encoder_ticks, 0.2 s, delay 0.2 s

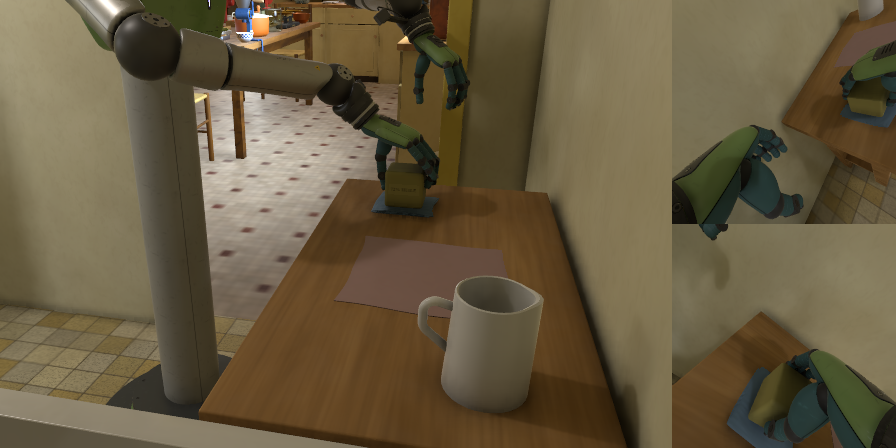R joints 64 7 -95 78 21 -52 69, 577 129 826, 16 7 -98, 88 44 17, 69, tips 14 5 125, 22 93 127, 4 85 125, -13 87 122, -28 103 103. L joints 30 72 -41 117 48 -60 43, 497 346 933, -1 0 -100, -100 4 1, 63, tips 15 -8 124, 21 -85 125, 4 -85 125, -13 -86 122, -28 -88 109. Camera 1149 -761 1183, -59 71 -39, 77 64 0
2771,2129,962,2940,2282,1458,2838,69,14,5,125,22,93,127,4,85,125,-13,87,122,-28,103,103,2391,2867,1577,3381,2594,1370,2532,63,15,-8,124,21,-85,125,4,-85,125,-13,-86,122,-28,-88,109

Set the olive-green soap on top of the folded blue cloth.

2766,2131,961,2939,2272,1461,2843,72,14,3,125,22,95,127,4,87,125,-13,88,122,-29,103,103,2392,2867,1577,3381,2594,1369,2532,63,15,-8,124,21,-86,125,4,-86,125,-13,-86,122,-28,-88,109
